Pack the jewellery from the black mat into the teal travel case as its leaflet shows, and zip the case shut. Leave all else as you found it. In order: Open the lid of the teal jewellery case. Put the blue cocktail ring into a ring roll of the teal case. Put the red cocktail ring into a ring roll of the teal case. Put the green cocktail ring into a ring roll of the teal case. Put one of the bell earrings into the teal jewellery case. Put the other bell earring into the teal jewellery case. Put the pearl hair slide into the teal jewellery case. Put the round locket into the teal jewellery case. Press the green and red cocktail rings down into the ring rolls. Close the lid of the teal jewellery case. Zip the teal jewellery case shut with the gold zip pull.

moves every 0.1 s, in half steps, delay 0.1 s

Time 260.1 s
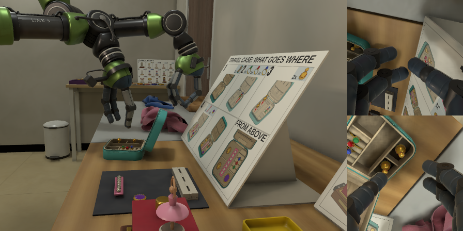C511 R466539423504598517427491568058t500461651i512536652m488536652e384478371 L508531446482596477596523519005t500512645i512482647m488498643e415472465

Rt500481495i500522495m500522495
hold
hold
hold
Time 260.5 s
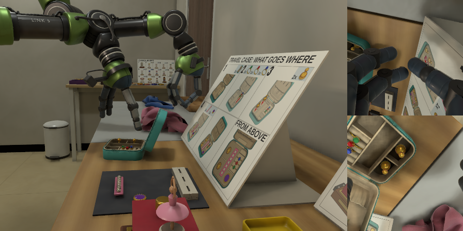C511 R466539423504598517427491568126t500426646i512572647m488573647e384478371 L508531446482596477596523519005t500512645i512482647m488498643e415472465

hold
Rt500501500i500499500m500499500
R499500492502506500500t500509500i500491500m500491500
R500500486504514499500t500512500i500488500m500488500
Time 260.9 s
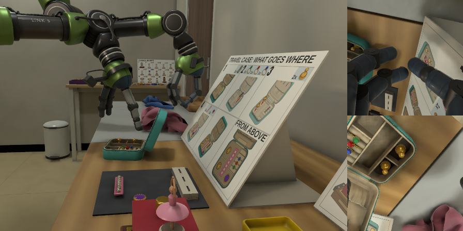C511 R466539423504598517427491568126t500426646i512573647m488573647e384478371 L508531446482596477596523519005t500512645i512482647m488498643e415472465

R500502472506526499500t500511499i500490499m500490499
R501502462508538499500t500510499i500490499m500491499
R501504449510550499500t500511499i500490499m500490499
R501504445510556499500t500512500i500488500m500489500
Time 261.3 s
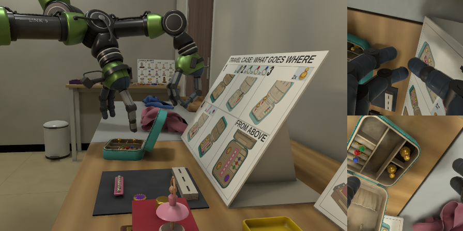C511 R467540418507598520439488578102t500440645i512559647m488559647e382479369 L508531446482596477596523519005t500512645i512482647m488498643e415472465

R500506441512560498500t500512500i500488500m500488500
R500506441512560498500t500513496i500487497m500488497
R502506441512560498500t500512492i500488492m500488493
R500506441512560498500t500513486i500487487m500487487
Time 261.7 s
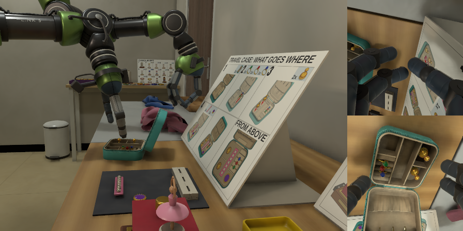C511 R467541409515596523466483592077t500453645i512546646m488547646e380479366 L508531446482596477596523519005t500512645i512482647m488498643e415472465

R502504441512560498500t500512487i500488487m500488487
R502504441512560498500t500511491i500489491m500489490
R500506441510560499500t500511496i500490496m500490495
R500506441510560499500t500510499i500491499m500490499
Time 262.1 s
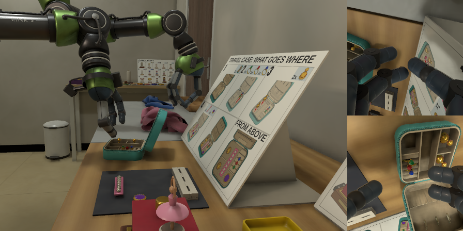C511 R468542398525594523505475597043t500470630i512529631m488530631e377480363 L508531446482596477596523519005t500512645i512482647m488498643e415472465

R500506441512560498500t500505500i500494500m500495500
R503506443512562498500t500504500i500495500m500495500
R503506443512562500500t500504499i500497499m500497499
R503504443512560498500t500502500i500498500m500498500
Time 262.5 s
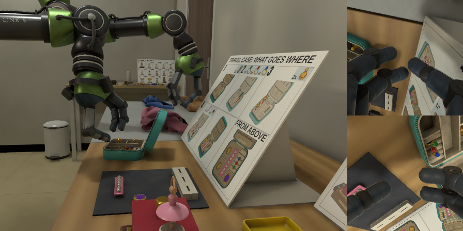C511 R468543389533592520534469589029t500477630i512522631m488523631e376480362 L508531446482596477596523519005t500512645i512482647m488498643e415472465

R500504441512560498500m500499500
R501504443512560498500
R501506443512560498500
R503506443512560498500
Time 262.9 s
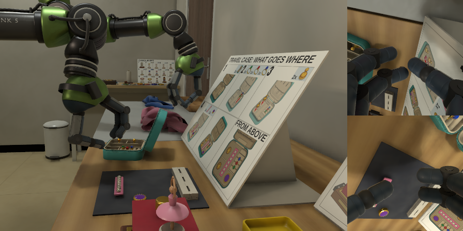C511 R469544378540591512566462565024t500479629i512520631m488521631e375480361 L508531446482596477596523519005t500512645i512482647m488498643e415472465

R503506443512560498500
R503506445512558500500
R502508451510552501500
R503510459508542499500
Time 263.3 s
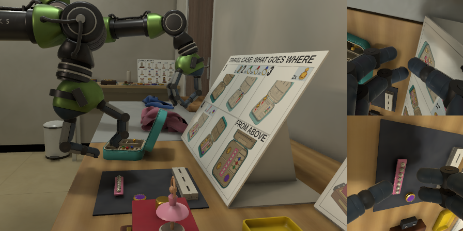C511 R470545368543590504584458535024t500479630i512520631m488521631e375480360 L508531446482596477596523519005t500512645i512482647m488498643e415472465

R501512474506530499500
R500510484504518499500
hold
hold
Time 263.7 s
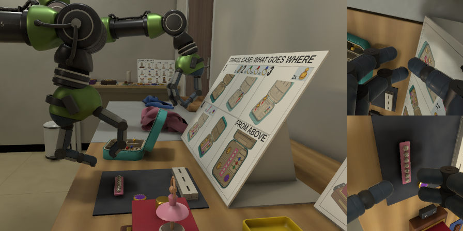C511 R470547363544590500588457519024t500479630i512520631m488521631e376480360 L508531446482596477596523519005t500512645i512482647m488498643e415472465

R498500500
hold
hold
hold
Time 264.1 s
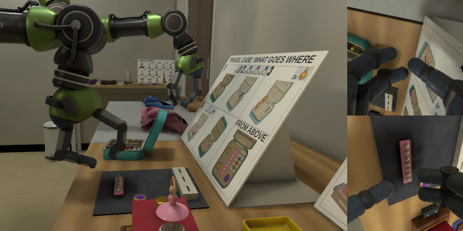C511 R470548363544590499589457518024t500479630i512520631m488521631e376480360 L508531446482596477596523519005t500512645i512482647m488498643e415472465

hold
hold
hold
hold
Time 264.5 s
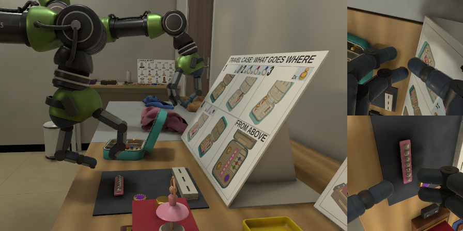C511 R470548363544590499588457518024t500479630i512520631m488521631e376480360 L508531446482596477596523519005t500512645i512482647m488498643e415472465

hold
hold
hold
hold
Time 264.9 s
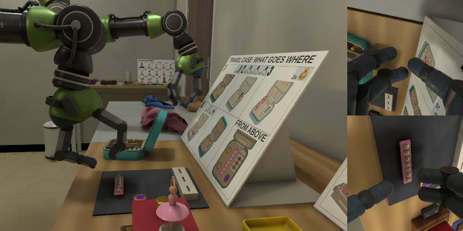C511 R470548363544590499588457518024t500479630i512520631m488521631e376480360 L508531446482596477596523519005t500512645i512482647m488498643e415472465

hold
hold
hold
hold
